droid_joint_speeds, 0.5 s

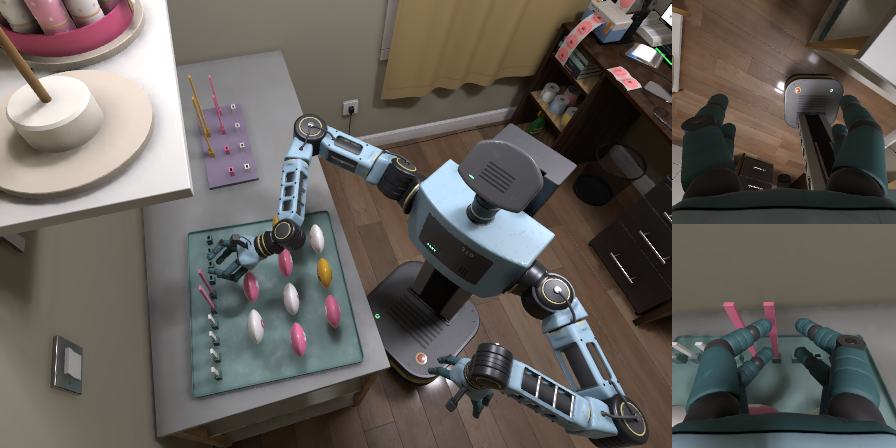R joints 122 73 -125 119 -150 73 1, 576 -411 160, 76 -48 -43, -53 -85 0, 23, tips 19 -20 131, 19 20 131, -19 20 131, -19 -20 131. L joints 82 65 -59 131 -77 110 -23, 345 223 140, 0 0 -100, 0 -100 0, 112, tips 19 66 131, 19 -66 131, -19 -66 131, -19 66 131. Torso joints 549. Base. Camera 697 119 1157, -38 -35 -86, -72 70 3

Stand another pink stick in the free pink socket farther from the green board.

[-0.04, -0.08, 0.02, -0.04, 0.00, 0.02, 0.05, 0.79, 0.000, 0.000, 0.000, 0.000, 0.000, 0.000, 0.000, 0.000, 0.000, 0.000, 0.000, 0.000, 0.00, 0.00, 0.00, 0.00, 0.00, 0.00, 0.00, 0.00, 0.000, 0.000, 0.000, 0.000, 0.000, 0.000, 0.000, 0.000, 0.000, 0.000, 0.000, 0.000, 0.000, 0.000, 0.000, 0.000]
